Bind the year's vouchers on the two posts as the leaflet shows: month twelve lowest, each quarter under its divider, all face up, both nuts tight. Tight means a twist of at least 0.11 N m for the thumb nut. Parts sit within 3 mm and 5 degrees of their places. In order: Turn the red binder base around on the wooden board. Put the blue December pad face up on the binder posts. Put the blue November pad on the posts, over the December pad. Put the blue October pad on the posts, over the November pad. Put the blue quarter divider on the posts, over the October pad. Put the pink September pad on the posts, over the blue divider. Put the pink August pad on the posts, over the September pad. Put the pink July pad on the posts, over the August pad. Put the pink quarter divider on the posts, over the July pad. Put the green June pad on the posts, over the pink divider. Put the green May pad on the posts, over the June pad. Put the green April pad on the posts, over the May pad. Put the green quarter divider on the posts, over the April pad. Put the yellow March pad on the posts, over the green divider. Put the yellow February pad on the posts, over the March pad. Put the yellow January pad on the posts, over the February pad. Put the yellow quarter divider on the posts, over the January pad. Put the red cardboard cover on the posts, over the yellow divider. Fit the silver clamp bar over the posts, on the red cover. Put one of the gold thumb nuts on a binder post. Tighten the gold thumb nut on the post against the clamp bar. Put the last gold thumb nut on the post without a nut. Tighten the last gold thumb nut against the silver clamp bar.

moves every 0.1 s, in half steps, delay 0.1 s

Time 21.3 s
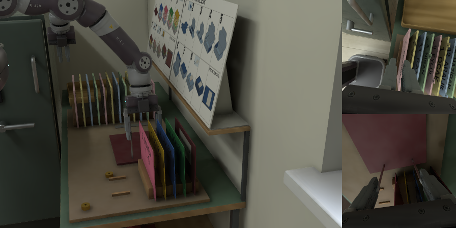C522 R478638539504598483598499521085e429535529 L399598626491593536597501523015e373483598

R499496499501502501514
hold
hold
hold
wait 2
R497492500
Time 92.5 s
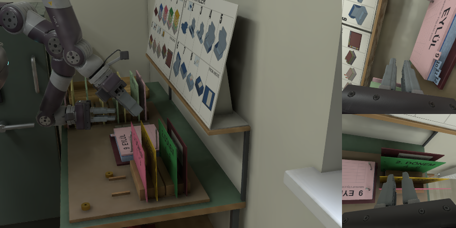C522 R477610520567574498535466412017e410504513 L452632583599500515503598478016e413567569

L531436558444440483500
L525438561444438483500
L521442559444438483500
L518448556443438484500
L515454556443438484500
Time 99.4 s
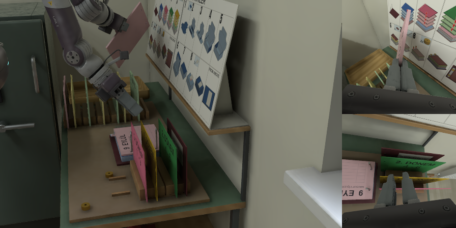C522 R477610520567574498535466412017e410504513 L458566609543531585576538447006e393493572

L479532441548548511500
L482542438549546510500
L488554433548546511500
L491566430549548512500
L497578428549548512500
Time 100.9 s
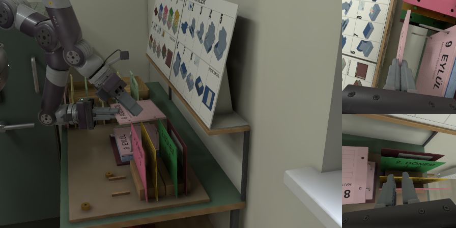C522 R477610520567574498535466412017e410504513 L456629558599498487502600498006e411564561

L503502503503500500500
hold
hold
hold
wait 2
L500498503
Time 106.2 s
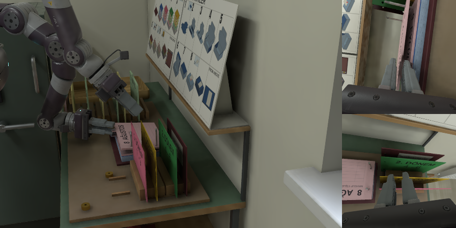C522 R477610520567574498535466412017e410504513 L448643571599510486490600502016e412573574

L503456527481476493500
L511444542467462490500
L514436555455450486500
L506434557451442485500
L491436556448440485500
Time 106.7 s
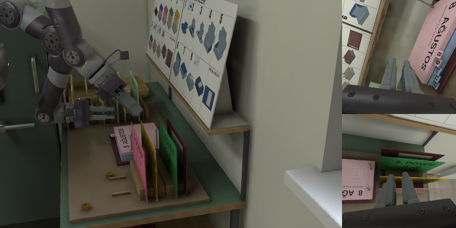C522 R477610520567574498535466412017e410504513 L450628582598503521504595468016e411562563

L475438552448438485500
L462444550447438486500
L451448550446436484500
L444452548448436485500
L440458546447438486500
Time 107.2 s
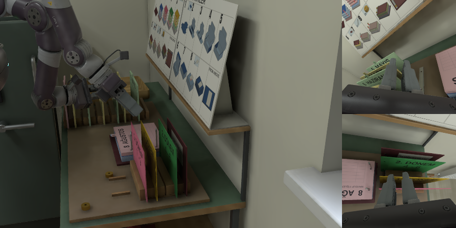C522 R477610520567574498535466412017e410504513 L440614596574513566542568440016e406538552

L435466545447438486500
L431472546447436486500
L430478544447436486500
L428484543447438486500
L427490544447438486500
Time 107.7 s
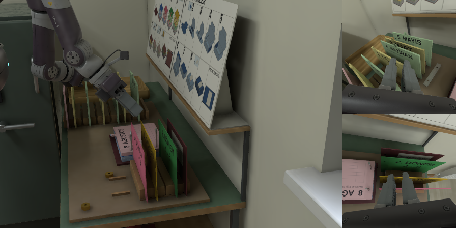C522 R477610520567574498535466412017e410504513 L424607607538542583578534447016e400512561

L428498546445438487500
L431504546445438487500
L433508545447440486500
L434514540448440487500
L441516537452446489500
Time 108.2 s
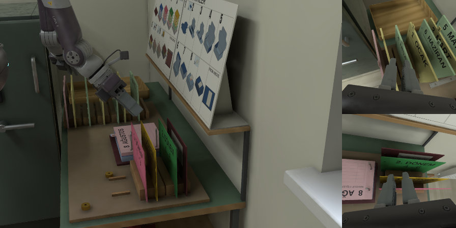C522 R477610520567574498535466412017e410504513 L406608620503577563599506489016e393494587

L450516531458454489500
L463512522471468491500
L478506512483480496500
L490502504493490498500
hold
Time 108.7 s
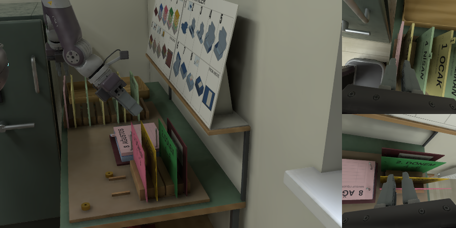C522 R476610520567574498535466413017e410504513 L396612626492592538598500521016e388490602

hold
hold
hold
hold
L497500500
hold
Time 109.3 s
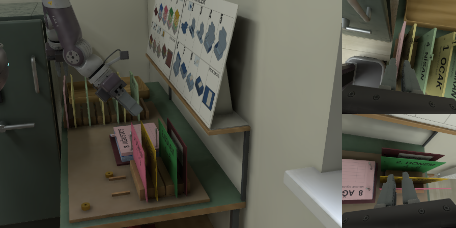C522 R476610520567574498535466412017e410504513 L396612626492592538598500521016e388491602

hold
hold
L497508503
L497516506
L497526511
L496534514
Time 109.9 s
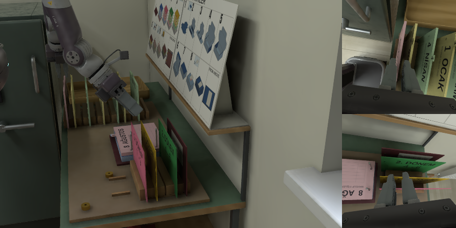C522 R476610520567574498535466412017e410504513 L396615627492592538598500521016e388494603

L495536515
L494534514499500499500
L495528510
L495518507500500500500
L497508503
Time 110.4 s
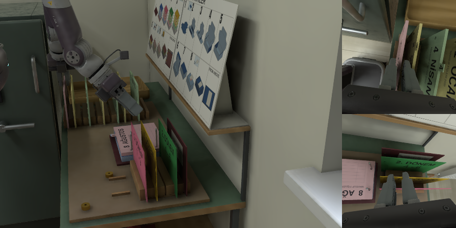C522 R476610520567574498535466412017e410504513 L395624631492593537598500522016e388503606

hold
hold
hold
hold
L499498499500500500485
hold
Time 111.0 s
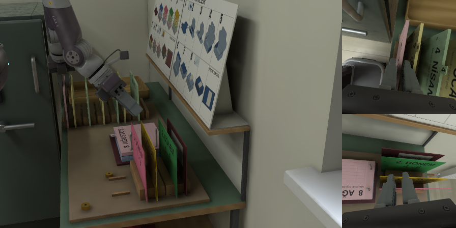C522 R476610520567574498535466412017e410504513 L395625631492592537598500522005e388503606

hold
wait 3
L500494500
L500486500e490490498
L499472499e481478493
L499456496e471464489
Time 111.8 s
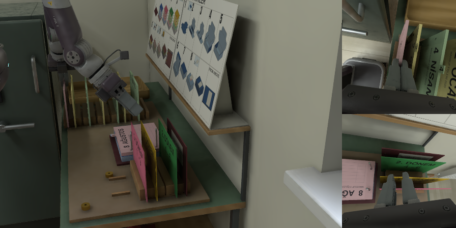C522 R477610520567574498535466412017e410504513 L395621631492593537598500522006e386501605

Re501500499 L501436489e464446481
L504418480
L506402471
L508394464500500500500
L509394459504504502500
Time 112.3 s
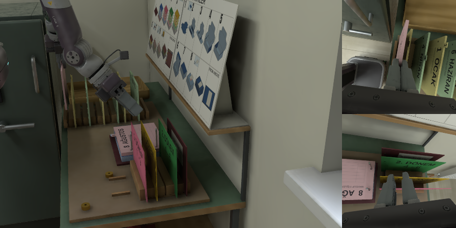C522 R477610520567574498535466412017e410504513 L396599625492592537598499521006e373482598

L513398458508508503500
L519408456518518505500
L529422455528528507500
L541438455538538509500
L550448457545546511500
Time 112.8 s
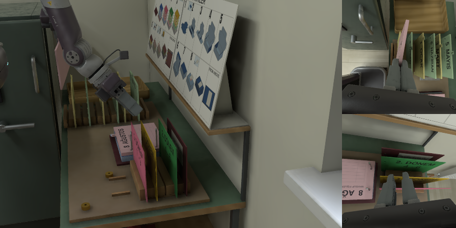C522 R476610520567574498535466412017e410504513 L403576613498582558600503500006e361475587

L558460456548550511500
L562468455548550511500
L566476457549550510500
L566486457549550510500
L567496455549552510500
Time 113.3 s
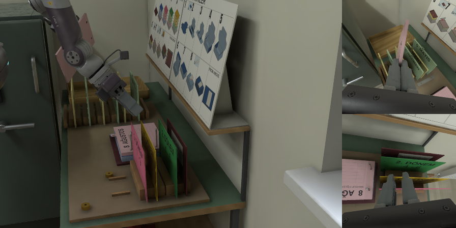C522 R477610520567574498535466412017e410504513 L420568601524549584589523461006e373482572

L566502454549552510500
L565512452548552511500
L565522452548552511500
L561532451550552511500
L556540449550552511500
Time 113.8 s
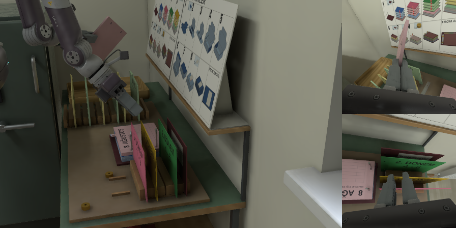C522 R477610520567574498535466412017e410504513 L438572588561515578561555443006e385499556

L554550446548552511500
L550560445548552511500
L544570444549552512500
L538580444549552512500
L531592442549552512500
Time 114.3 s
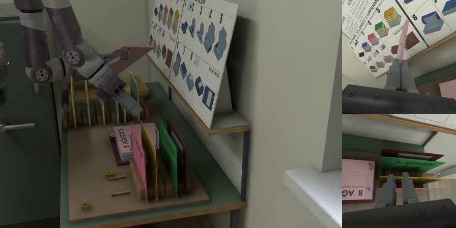C522 R477610520567574498535466412017e410504513 L452589573590494544528585455006e397525550

L524602443549552512500
L519610443548552511500e544616522
L511616444545550511500
L505612449539544511500
L501596459533536510500
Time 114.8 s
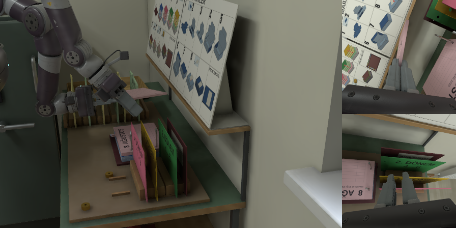C522 R477610520567574498535466412017e409505513 L458619558600494498506599488006e406555556

L496570471524526508500
L495544483514516504500
L496520493507508502500
hold
hold
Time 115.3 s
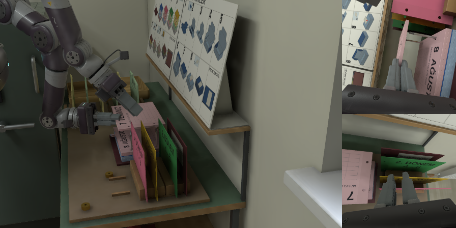C522 R477610520567574498535466412017e409505513 L457630554599499484501600500006e407563560

L500502500
L504504499499500501500
L504504499
L504506499500498500500
L501508501
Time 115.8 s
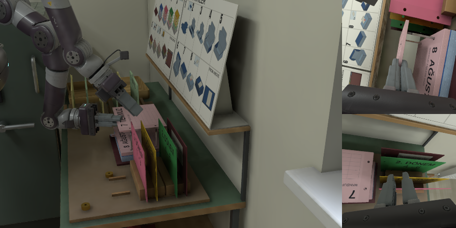C522 R477610520567574498535466412017e409505513 L459631553599500484500600500006e407564559

L499510501
L497510500
L497506500
hold
hold
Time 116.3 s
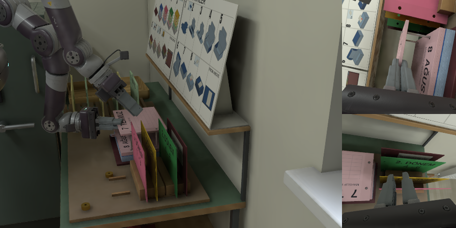C522 R477610520567574498535466412017e409505513 L459634553599500485500600500006e407566559

L499498501
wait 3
L497502500
L496508501
L497516503501500504500
L499522501503500506500
L499526501504500507500
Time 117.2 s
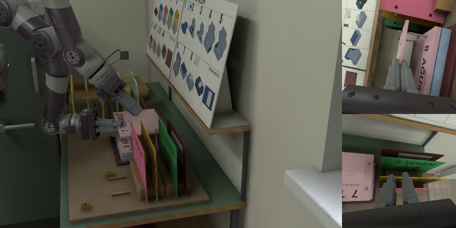C522 R477610520567574498535466412017e409505513 L459637553599502485498600500006e407568560

L497528500504502510500
L499520501502502509500
L499514501503500506500
hold
L497500500
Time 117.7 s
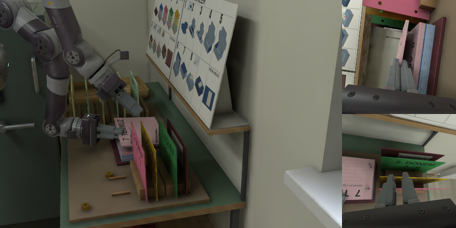C522 R477610520567574498535466412017e409505513 L459643553598510484490599503006e407569560

L497498500500500500500
hold
R497498500500502500500 L499498501500500500515
R499498499503508500500 L499498501500500500510
R499498496504518502500
R501498489510534502500
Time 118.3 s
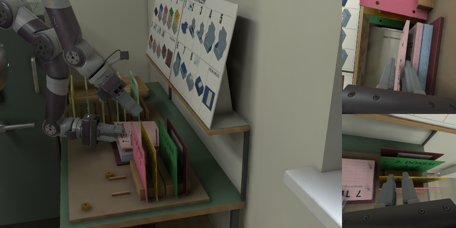C522 R477610519567574496531468410017e410504514 L459644553598511484490599503016e407569560

R501498483514550504500 L496498504
R501498480517564504500 L491498511
R498500477518572502500 L483496520
R498500477520576501500 L474498531499500499500
R497500479520576504500 L468498542
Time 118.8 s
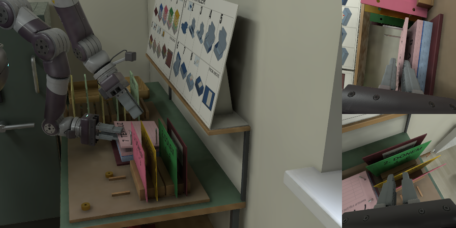C522 R477610514556579475479484404017e414504518 L457643556598511484490599503016e407570563

R495500480521576505500 L468498542
R494500481520576504500 L471496537
R494500481521574503500 L473494527
R495500483521574503500 L477486516
R495500486520568504500 L480470507
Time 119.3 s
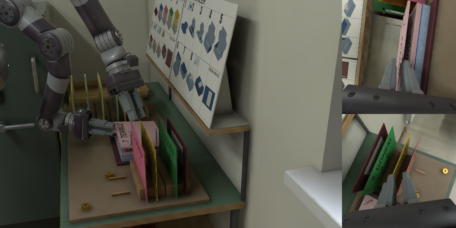C522 R477611508529588461421499439017e421505518 L449643566598510484490599503016e408570570

R493500490517558504500 L486452502499498501500
R496500493511540503500 L498438504490494507500
R497500497507524502500 L515430511479488513500
R496500498503512500500 L533428519468480524500
L543430526456474532500
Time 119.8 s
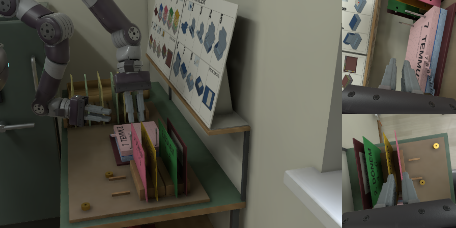C522 R476611506511593464403502476017e424507516 L450626568598520490479597487016e410549569

R499496501 L542432529448470538500
L540434529445468541500
L534436526444466542500
L530436524444466542500
L524440521450470540500
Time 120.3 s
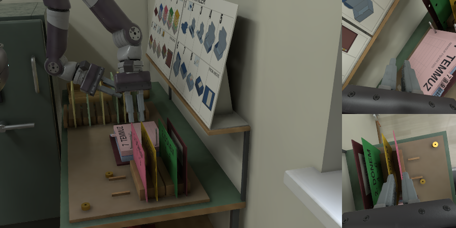C522 R477611506511593464403502476017e424507516 L461609575585553499459564435016e404510578

L520448517457474533500
L514462512470482524500
L508476506482490516500
L504486502491496508500
hold
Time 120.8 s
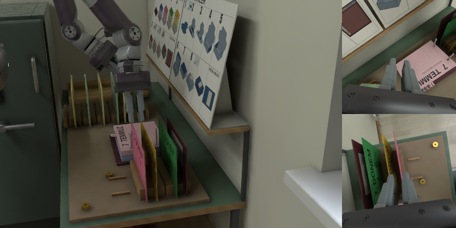C522 R477611506511593464403502476017e424507516 L465601578573568495460537416016e396497584

hold
hold
R499506496
R499516493
R500526492
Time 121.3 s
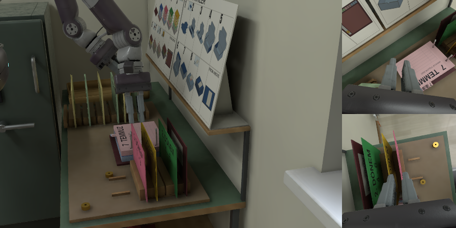C522 R477614505511593464403502476017e425509515 L465600578573568495460536416016e396497584

R501534489
R502536485
R502536485
R501528489
R499518493
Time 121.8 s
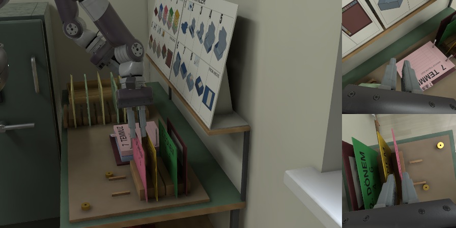C522 R478623502510593464403502476017e429515514 L465601578573568495460537416016e396497584

R500508497
hold
R497498500
hold
R497498500500500500483
hold
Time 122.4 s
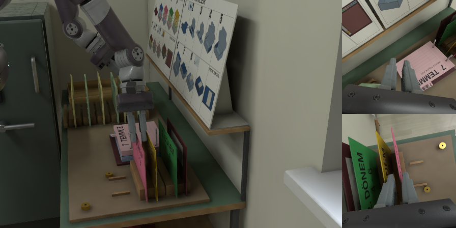C522 R478624501511593464403502476006e430516514 L465600578573568495460537416016e396497584

hold
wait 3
R499492501
R499486501
R499472501
R498456504500500500500
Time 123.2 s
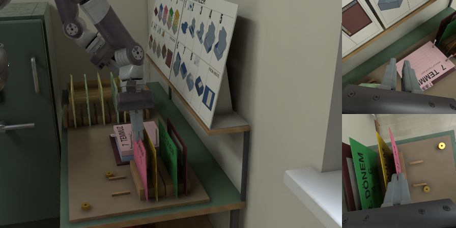C522 R478622501510593464403502476001e429514514 L465601578573568495460537416016e396497584

R497434511
R493418519
R490402528
R487394533
R485396535497498500500
